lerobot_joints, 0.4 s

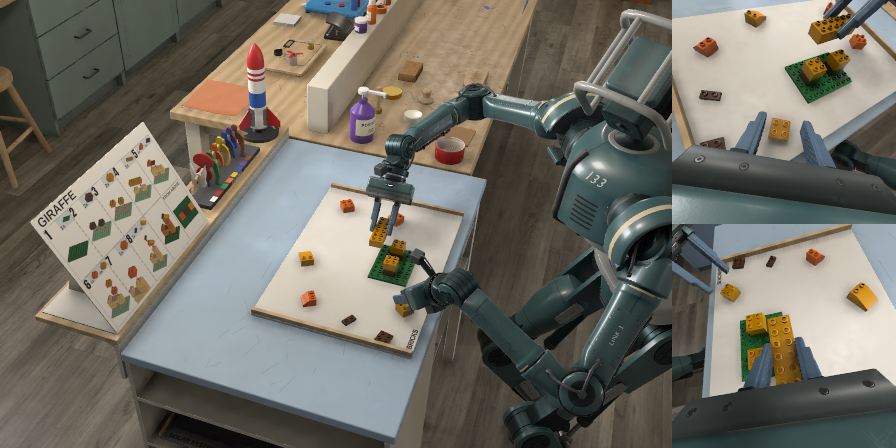R joints 66 58 -74 102 -83 50 -31, 512 -167 86, 28 61 -74, 91 -42 0, 31. L joints 34 31 -38 109 -119 69 -18, 481 49 66, 31 -65 -70, -90 -43 0, 48. Torso joints 307. Base. Camera 785 1240 1221, -9 -78 -62, -99 10 2
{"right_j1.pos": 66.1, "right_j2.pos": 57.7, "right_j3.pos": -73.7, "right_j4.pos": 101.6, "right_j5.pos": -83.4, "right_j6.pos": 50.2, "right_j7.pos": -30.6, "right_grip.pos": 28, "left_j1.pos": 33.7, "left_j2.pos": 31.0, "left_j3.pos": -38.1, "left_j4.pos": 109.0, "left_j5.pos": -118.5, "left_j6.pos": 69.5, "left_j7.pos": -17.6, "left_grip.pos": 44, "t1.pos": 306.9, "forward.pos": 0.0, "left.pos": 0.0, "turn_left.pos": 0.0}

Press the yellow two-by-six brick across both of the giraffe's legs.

{"right_j1.pos": 64.9, "right_j2.pos": 60.1, "right_j3.pos": -75.2, "right_j4.pos": 111.9, "right_j5.pos": -91.0, "right_j6.pos": 46.8, "right_j7.pos": -19.5, "right_grip.pos": 0, "left_j1.pos": 33.8, "left_j2.pos": 31.0, "left_j3.pos": -38.2, "left_j4.pos": 109.1, "left_j5.pos": -118.6, "left_j6.pos": 69.5, "left_j7.pos": -17.6, "left_grip.pos": 44, "t1.pos": 306.9, "forward.pos": -0.1, "left.pos": -0.1, "turn_left.pos": 0.0}
